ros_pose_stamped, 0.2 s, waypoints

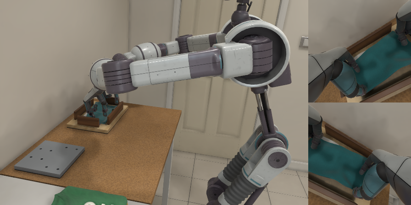R 751 -261 64, -29 6 -95, 96 -2 -29, 29, tips 21 24 154, 22 93 154, 9 54 93. L 752 -65 65, -29 -4 -96, -96 1 29, 29, tips 21 -23 154, 22 -92 155, 9 -54 93. Base. Camera 209 1259 697, 17 -92 -36, -98 -20 6
right_pose: {position: {x: 0.7506, y: -0.2606, z: 0.0645}, orientation: {x: -0.709, y: -0.689, z: 0.084, w: 0.125}}
right_gripper: {position: 0.0292}
right_thumb: {thumb_x: 0.0213, thumb_y: 0.0238, thumb_z: 0.1535}
right_index: {index_x: 0.0216, index_y: 0.0925, index_z: 0.1544}
right_middle: {middle_x: 0.0088, middle_y: 0.0542, middle_z: 0.0927}
left_pose: {position: {x: 0.7517, y: -0.0654, z: 0.0645}, orientation: {x: 0.699, y: -0.699, z: -0.088, w: 0.120}}
left_gripper: {position: 0.0291}
left_thumb: {thumb_x: 0.0214, thumb_y: -0.0235, thumb_z: 0.1535}
left_index: {index_x: 0.0219, index_y: -0.0922, index_z: 0.1551}
left_middle: {middle_x: 0.0089, middle_y: -0.0538, middle_z: 0.0927}
base: {forward: 0.0000, left: 0.0000, turn_left: 0.000}

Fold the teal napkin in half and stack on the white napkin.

right_pose: {position: {x: 0.7545, y: -0.2601, z: 0.0881}, orientation: {x: -0.709, y: -0.690, z: 0.083, w: 0.122}}
right_gripper: {position: 0.0300}
right_thumb: {thumb_x: 0.0217, thumb_y: 0.0235, thumb_z: 0.1535}
right_index: {index_x: 0.0217, index_y: 0.0925, index_z: 0.1550}
right_middle: {middle_x: 0.0080, middle_y: 0.0545, middle_z: 0.0930}
left_pose: {position: {x: 0.7559, y: -0.0659, z: 0.0882}, orientation: {x: 0.700, y: -0.699, z: -0.087, w: 0.118}}
left_gripper: {position: 0.0285}
left_thumb: {thumb_x: 0.0216, thumb_y: -0.0236, thumb_z: 0.1535}
left_index: {index_x: 0.0218, index_y: -0.0923, index_z: 0.1551}
left_middle: {middle_x: 0.0089, middle_y: -0.0539, middle_z: 0.0929}
base: {forward: 0.0002, left: 0.0004, turn_left: 0.000}
